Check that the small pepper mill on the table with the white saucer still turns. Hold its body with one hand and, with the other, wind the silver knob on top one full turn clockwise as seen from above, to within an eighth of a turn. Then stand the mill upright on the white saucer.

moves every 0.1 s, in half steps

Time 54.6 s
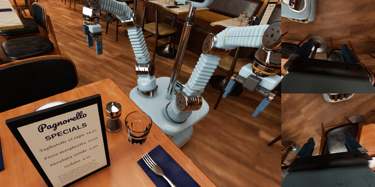C540 R449594445500600500560500420094e492570502 L592587348500600500560500420094e590565419

R500498502 L500498502
R505498489498504498500
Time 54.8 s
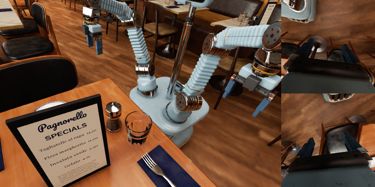C540 R449594445500600500560500420094e493570502 L592587348500600500560500420094e590565419

R510498469491512495500
R518498444487520489500
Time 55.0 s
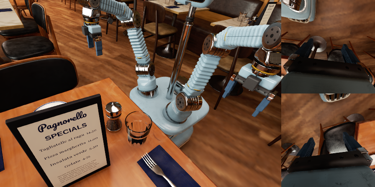C540 R450594440503600496556496417094e492570501 L592587348500600500560500420094e590565419

R522500427482528484497
R526502408479534478500
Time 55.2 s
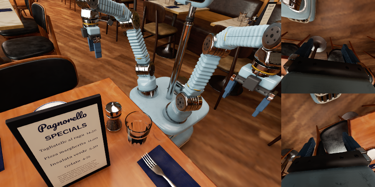C540 R452594432508599490546487412091e491570497 L592587348500600500560500420094e590565419

R530504398477540475500
R531506390476544471500
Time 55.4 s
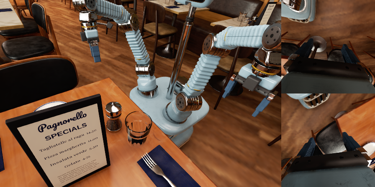C540 R455595421515597480531476408091e489571493 L592587348500600500560500420094e590565419

R534506391476544469497 L502496502
R534506391478544464500
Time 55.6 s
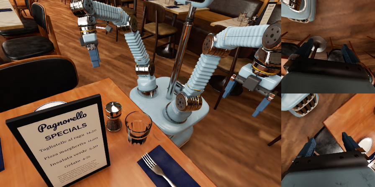C540 R459596409522593470513467407088e488572489 L592587348500600500560500420094e590565419

R534502391477544460500
R532500396479542456500
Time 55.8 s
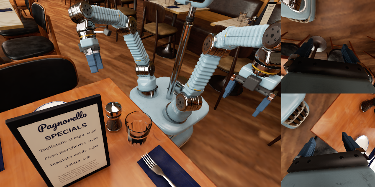C540 R462597398530587460493460409088e487573485 L592587348500600500560500420094e590565419

R533498400481542454500
R531496404482540452500
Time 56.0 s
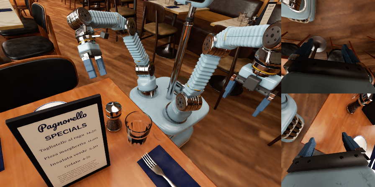C540 R465597388537578450473458414088e485575482 L592587348500600500560500420094e590565419

R528494410484538451496
R524490417486534447500
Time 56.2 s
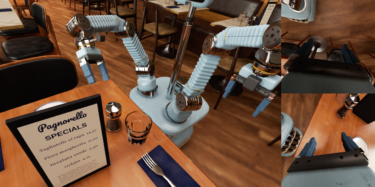C540 R468597378543569441455460420084e484576479 L592587348500600500560500420094e590565419

R523488421488532445500
R521486425487530443500
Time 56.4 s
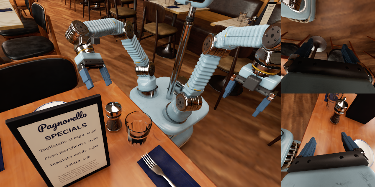C540 R470596370548557434439468427084e483577477 L592587348500600500560500420094e590565419

R520484429489528443500
R513482440492524445500
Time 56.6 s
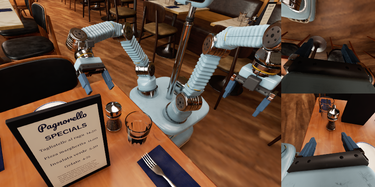C540 R472594363552545428427479435084e481579475 L592587348500600500560500420094e590565419

R510482450494518448496
R508484463493512459500
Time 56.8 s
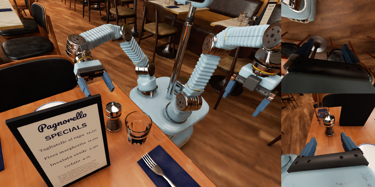C540 R473593358555534424421491439080e480580473 L592587348500600500560500420094e590565419

R505486473494510468500
R502488486496506480500
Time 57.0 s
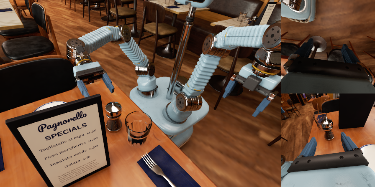C540 R474592355556528422419498442080e478581472 L592587348500600500560500420094e590565419

R502494496499502490500
hold
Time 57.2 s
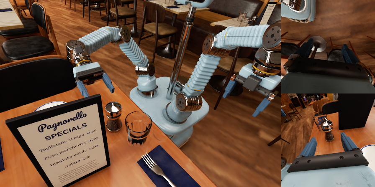C540 R474592355556526421419500442080e478582472 L592587348500600500560500420094e590565419

R500496502
R500496502
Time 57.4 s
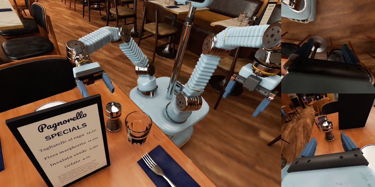C540 R474591355556526421419500442080e478582472 L592587348500600500560500420094e590565419

R507504493
R520516480
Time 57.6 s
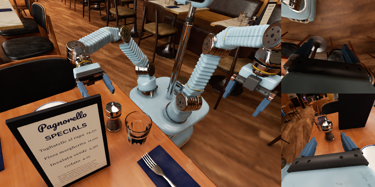C540 R474593354556526421418500442080e478582471 L592587348500600500560500420094e590565419

R534526462
R544528447498500502500
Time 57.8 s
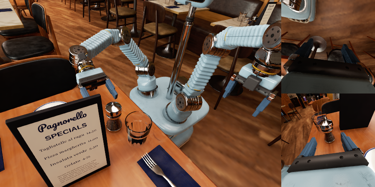C540 R477595350556526421419500442080e478583469 L592587348500600500560500420094e590565419

R551528438
R553524433
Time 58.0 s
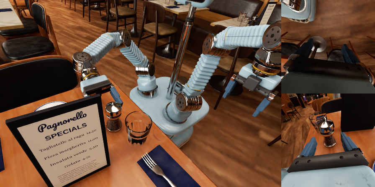C540 R484599342556526421419499442080e479584464 L592587348500600500560500420094e590565419

R546518442
R533510458
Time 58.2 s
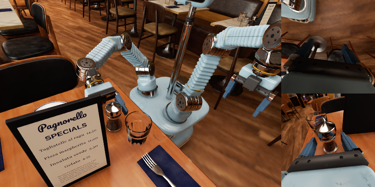C540 R488601336556526422419500442080e481587459 L592587348500600500560500420094e590565419

R517504476
R507500491
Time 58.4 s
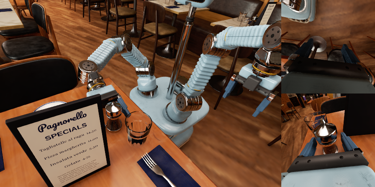C540 R489602334556526421419499442080e482588456 L592587348500600500560500420094e590565419

hold
hold
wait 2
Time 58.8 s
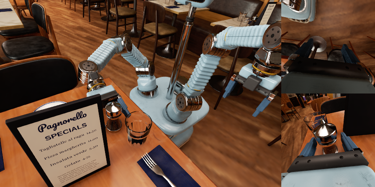C540 R489602334556526421419499442080e482588456 L592587348500600500560500420094e590565419

hold
R500494504
hold
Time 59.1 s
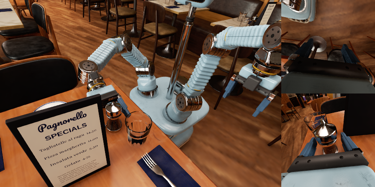C540 R489601334556526421419499442080e482588456 L592587348500600500560500420094e590565419

hold
hold
R500496502500500500460
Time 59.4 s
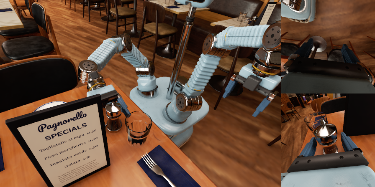C540 R489601334556526421419499442080e482588456 L592587348500600500560500420094e590565419

R500496502500500500460
R500496502500500500460
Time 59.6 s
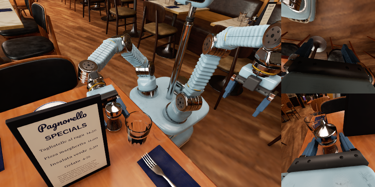C540 R489601334556526421419499442063e482588456 L592587348500600500560500420094e590565419

R500496504500500500460
R500496504498500500460
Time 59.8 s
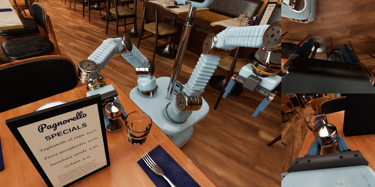C540 R489601334556526421419499442051e482588456 L592587348500600500560500420094e590565419

R500496502498500500490
R498486504500500500490
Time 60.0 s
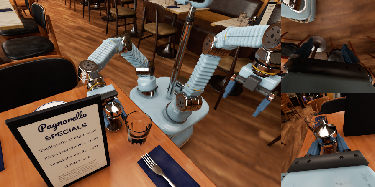C540 R489601334556526421419499442051e482588456 L592587348500600500560500420094e590565419

R497466506500500500490
R492446515
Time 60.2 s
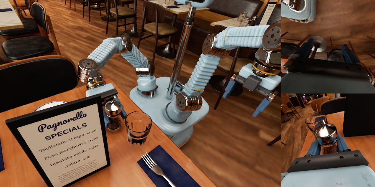C540 R489599334556526421418499442051e482587456 L592587348500600500560500420094e590565419

R483440528
R482450532
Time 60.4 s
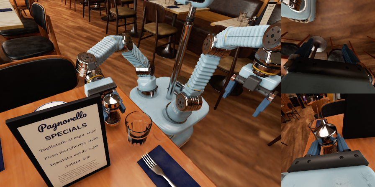C540 R488593337556526421419499442051e483586458 L592587348500600500560500420094e590565419

R488472520
hold
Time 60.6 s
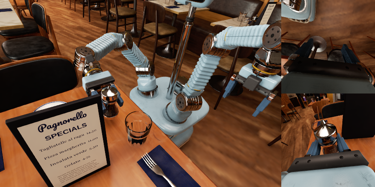C540 R486590339556526421419499442051e482586459 L592587348500600500560500420094e590565419

hold
hold
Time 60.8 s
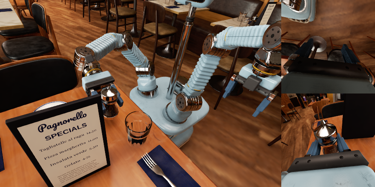C540 R486590339556526421419499442051e482586459 L592587348500600500560500420094e590565419

R495496507498502502500 L478498505498482504500
R491494509496504504500 L454498505497464506500
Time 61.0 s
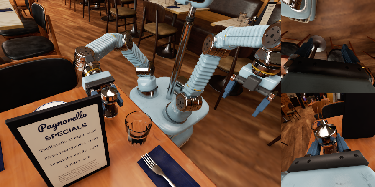C540 R486590339555526421418498442051e482585459 L590587348499600500564501423094e590565419

R487494510493506507500 L432496508495444511500
R489494507489508509500 L414494508496430515496e456498521
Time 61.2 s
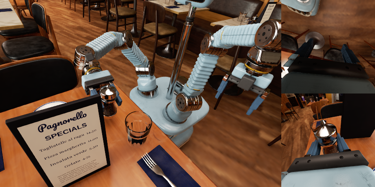C540 R484590340553525419417495444051e482584461 L584587348496600498577502436094e587565421

R487496508487512514500 L398494510496416521500e442500525
R485496510486512516500 L388492509499408524496e435504526
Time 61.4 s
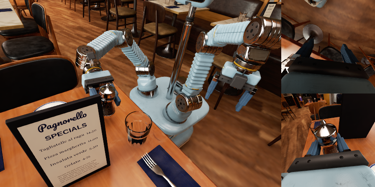C540 R483590340549524416415489448051e482583464 L573587349491599495592506461090e581565423

R485494510486512516500 L383492512501404526500e427508527
R485496510486512516500 L382490510505406528500e420510525
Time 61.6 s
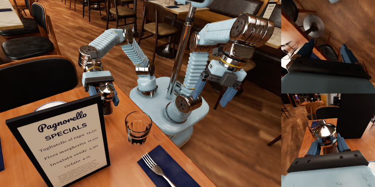C540 R482590341545523414414483451051e483581467 L564587350486599492598513486088e574565426

R485496510486512516500 L383488512508406531500e416516522
R485496508487512514500 L384486509510408533496e418520520
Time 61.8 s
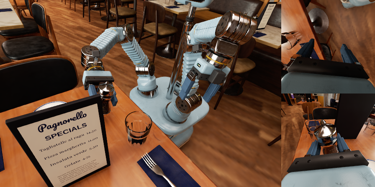C540 R480590342540520411414476456051e482580471 L552586351480597488596522519088e565567428

R485496508487514514500 L383486512514408535500e423524517
R485494508486514516500 L385484511516410536500e444520517
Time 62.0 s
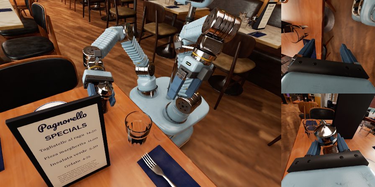C540 R478590342534517407413468462051e482579473 L537585352472595484576532557084e557569430

R485496508486512516500 L387482511521410538500e460516517
R487494508486512516500 L385480511523410540496e462516517
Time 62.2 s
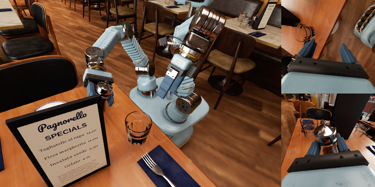C540 R476590343528514405413461468051e482578476 L525583353466592480549535580084e553571432

R485496508485512514500 L387478513525412541500e449524512
R485496508485512514500 L387478513527414543500e449526510
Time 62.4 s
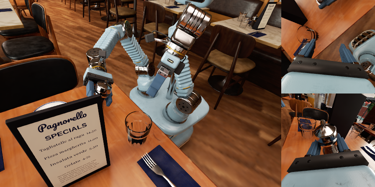C540 R475589344523511403414455474051e480578478 L513581354461589477516532593080e547573433

R485496508486512516500e486504518 L389476513531418545500e453526508
R487494508486512516500e486502516 L391474513531420545496
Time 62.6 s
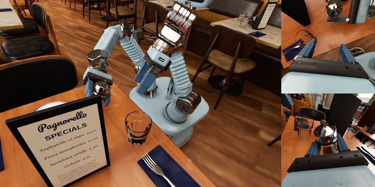C540 R473589344518507402416450481051e479579480 L502580355455585474483521596080e543576434

R489496507485510514500 L401476512531428543500
R489498507487510512500 L413478510529438539500
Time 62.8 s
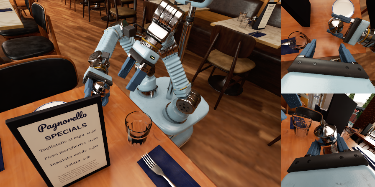C540 R471589345514503401418445486051e477579481 L491577356450581470456506590076e537579434

R493498505491508511500 L433482510524454531500
R496494504495506509500 L451484508519466524500
